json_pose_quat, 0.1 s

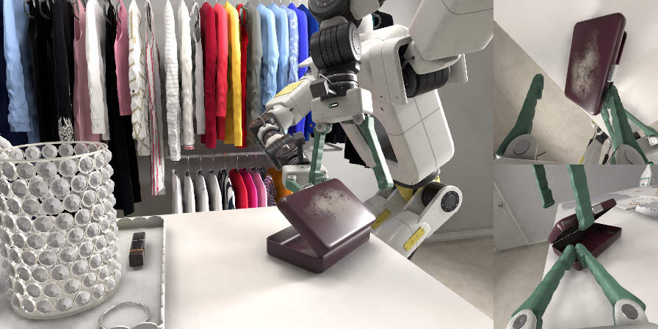R 432 481 957, 10 98 -16, 99 -10 0, 1. L 426 564 1020, 1 30 -95, 55 -80 -25, 121. Camera 731 1118 1193, -22 -95 -22, -98 22 0
{"right": {"position": [0.432, 0.481, 0.957], "rotation": [0.434, -0.566, -0.510, -0.480], "gripper": 0.001}, "left": {"position": [0.426, 0.564, 1.020], "rotation": [0.145, -0.947, -0.282, -0.047], "gripper": 0.121}}

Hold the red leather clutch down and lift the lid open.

{"right": {"position": [0.433, 0.479, 0.952], "rotation": [0.429, -0.570, -0.513, -0.478], "gripper": 0.002}, "left": {"position": [0.412, 0.584, 1.038], "rotation": [0.173, -0.944, -0.278, -0.036], "gripper": 0.120}}
